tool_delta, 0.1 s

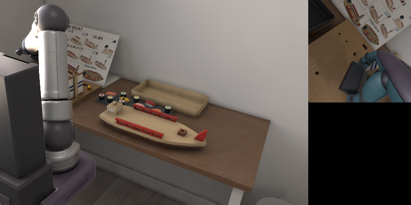R -403 615 1308, 15 99 -5, 33 0 94, 67, tips 15 5 124, 23 87 126, 6 87 125, -10 40 60, -21 40 54. Base. Camera 721, 5 46 89, 100 -10 0

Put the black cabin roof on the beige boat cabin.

R465524446500500501485t501517499i499491499m500491499r500501498l500500498 B500500500
